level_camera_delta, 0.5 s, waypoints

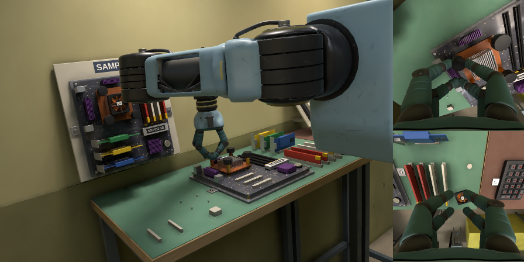R 405 225 1027, 0 100 0, 82 0 57, 16, tips 19 -16 131, 19 16 131, -19 16 131, -19 -17 131. L 14 277 892, 0 100 0, 99 0 10, 17, tips 19 17 130, 19 -17 131, -19 -5 127, -19 5 127. Base. Camera 350, -2 22 98, 99 11 0

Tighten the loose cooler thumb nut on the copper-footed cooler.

R500500500t500500500i500501500m500500500r500501500 L480501511500660500485t500474486i501541473m500526481r500474481 B500500500
